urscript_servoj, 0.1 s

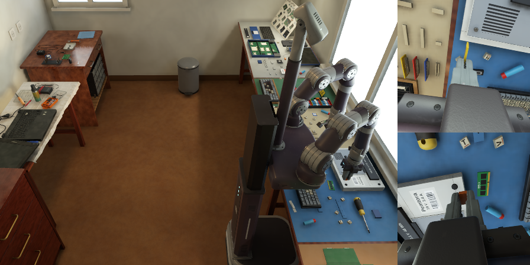R joints -33 42 34 90 0 13 123, 371 11 103, 0 0 -100, -100 -1 0, 13. L joints 19 37 32 107 6 3 -25, 352 290 117, 0 -1 -100, 1 -100 1, 2. Torso joints 799. Base. Camera -450 -1126 1435, 2 75 -66, 100 -2 0
servoj([-0.5741, 0.7399, 0.5918, 1.5751, -0.0055, 0.2328, 2.1440]) # right
rq_move(220) # right
servoj([0.3393, 0.6535, 0.5624, 1.8716, 0.1002, 0.0574, -0.4305]) # left
rq_move(250) # left
set_torso([0.799])
set_base([0.000, 0.000, 0.0000])

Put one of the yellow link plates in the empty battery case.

servoj([-0.5820, 0.7244, 0.6000, 1.5928, -0.0191, 0.2179, 2.1651]) # right
rq_move(255) # right
servoj([0.3442, 0.6276, 0.5884, 1.8766, 0.1307, 0.0473, -0.4658]) # left
rq_move(255) # left
set_base([-0.026, 0.000, -0.0001])
